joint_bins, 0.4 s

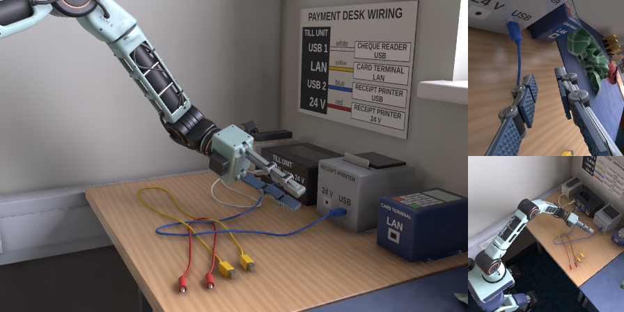R joints -11 62 2 81 90 -64 -115, 710 -102 75, 44 -81 -38, -6 -45 89, 28. Torso joints 329. Camera 245 -866 372, 40 88 -24, 91 -42 0

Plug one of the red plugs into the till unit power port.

138 115 138 131 163 115 147 51 128
